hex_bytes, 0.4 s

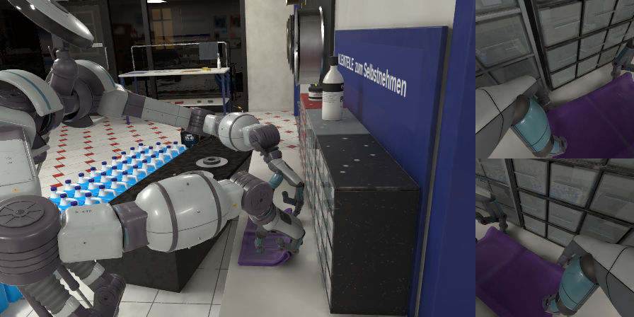R 78 554 901, -20 91 36, 98 18 9, 39, tips 21 17 153, 22 99 154, 9 55 92. L 120 554 1138, -27 91 -31, -94 -18 29, 39, tips 21 -18 153, 22 -99 154, 9 -54 92. Camera 1422, -1 31 95, 100 5 0

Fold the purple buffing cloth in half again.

8137F57BD7EA7F07EBADE8008008008008008008008008008168117B78137F2815AC780080080080380E801800800800
